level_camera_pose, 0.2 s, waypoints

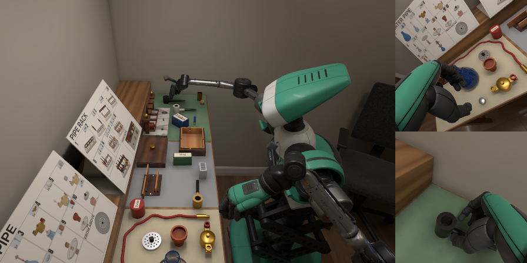R -135 824 1492, -35 94 6, -10 -10 99, 16, tips 15 25 124, 16 69 125, 7 44 74, -10 41 66, -22 39 60. L 140 605 451, 0 100 0, 100 0 5, 31, tips 15 -24 124, 23 -70 125, 6 -70 125, -10 -41 66, -21 -39 59. Base. Camera 867, 3 59 81, 100 -5 0
R466706623465594506490490599016t500500500i500500500m500500500r500500500l500500500 L535651363500600500600500505031t500500500i500500500m500500500r500500500l500500500 B500500500

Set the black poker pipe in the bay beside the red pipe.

R466710623465593506490490599015t500499500r500500499
